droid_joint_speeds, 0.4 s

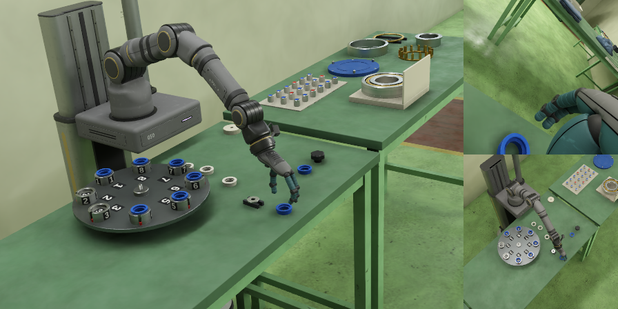R joints 2 62 -10 64 8 19 5, 679 -80 49, 0 0 -100, 97 -25 -1, 57, tips 12 4 104, 20 74 105, 6 74 105. Torso joints 591. Base. Camera 1504 -1183 783, -61 68 -41, 77 63 -9

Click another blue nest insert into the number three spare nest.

[0.01, 0.00, 0.01, 0.00, 0.00, -0.01, -0.01, 0.29, 0.000, 0.000, 0.000, 0.000, 0.000, 0.000, 0.000, 0.000, 0.000, 0.000, 0.000, 0.000, 0.000]
